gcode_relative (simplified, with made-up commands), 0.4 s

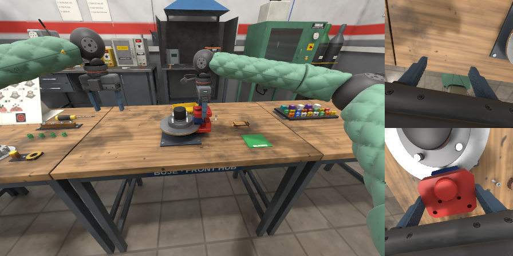R 753 -117 132, 0 0 -100, 100 0 0, 92. L 683 259 191, 0 0 -100, -6 -100 0, 80. Base. Head -6 31. Camera 152 -8 409, 85 -9 -53, -10 -99 0

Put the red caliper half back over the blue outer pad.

T1 G91 G1 X0.3 Y1.2 Z-12.8 A0.0 B0.5 C0.0 S81.8
